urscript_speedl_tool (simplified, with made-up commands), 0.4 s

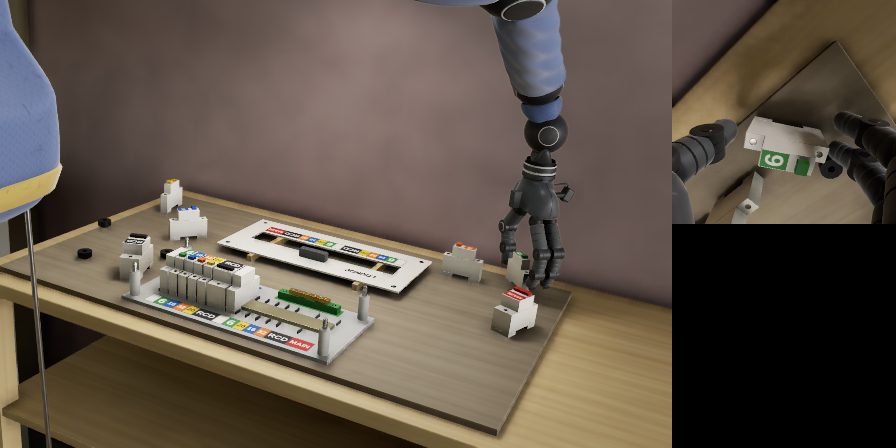R 403 547 1380, 0 100 0, 33 0 -94, 89, tips 0 -56 177, 15 56 178, -15 55 178. Base. Camera 598, 3 33 94, 100 -8 0

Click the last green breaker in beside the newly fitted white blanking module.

speedl(in_tool([0.000, 0.000, 0.000, 0.00, 0.00, 0.00]), a=5)
rq_move(161)
set_thumb([0.000, 0.065, -0.006])
set_index([0.000, 0.000, 0.000])
set_middle([0.000, -0.046, -0.005])
set_base([0.000, 0.000, 0.000])
